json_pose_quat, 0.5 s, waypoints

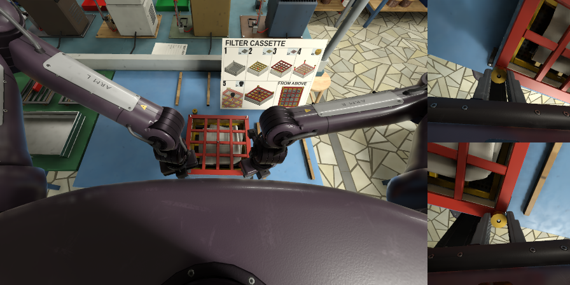R 269 -139 85, 0 0 -100, 34 -94 0, 25. L 270 111 85, -1 0 -100, 29 -96 0, 23. Base. Camera 115 1 669, 42 0 -91, 1 -100 0
{"right": {"position": [0.269, -0.139, 0.085], "rotation": [0.001, -0.985, -0.174, 0.001], "gripper": 0.025}, "left": {"position": [0.270, 0.111, 0.085], "rotation": [0.001, -0.989, -0.148, 0.003], "gripper": 0.023}, "base": [0.000, 0.000, 0.000]}

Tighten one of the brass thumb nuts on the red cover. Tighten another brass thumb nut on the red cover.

{"right": {"rotation": [-0.003, -0.989, -0.149, -0.002], "gripper": 0.041}, "left": {"position": [0.270, 0.110, 0.085], "rotation": [0.000, -0.990, -0.142, 0.002], "gripper": 0.040}}
